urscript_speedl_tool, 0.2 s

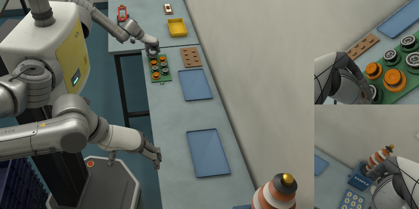R -84 679 466, 5 100 0, 100 -5 2, 104, tips 9 -10 133, 25 112 135, 7 113 135, -11 113 131. L -56 1088 1493, 5 100 0, -100 5 -8, 0, tips 19 -44 122, 20 -56 122, 7 -48 68, -11 -47 60. Base. Camera 1920, -2 71 70, 100 3 0

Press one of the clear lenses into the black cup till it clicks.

speedl(in_tool([0.003, 0.001, 0.000, 0.00, 0.00, 0.00]), a=5) # right
rq_move(0) # right
set_thumb([0.000, 0.000, 0.000]) # right
set_index([0.000, 0.000, 0.000]) # right
set_middle([0.000, 0.000, 0.000]) # right
set_ring([0.000, 0.000, 0.000]) # right
speedl(in_tool([0.007, -0.021, -0.051, 0.00, 0.00, 0.00]), a=5) # left
rq_move(255) # left
set_thumb([0.000, 0.000, 0.000]) # left
set_index([0.000, 0.000, 0.000]) # left
set_middle([0.000, 0.000, 0.000]) # left
set_ring([0.000, 0.000, 0.000]) # left
set_base([0.000, 0.000, 0.00])
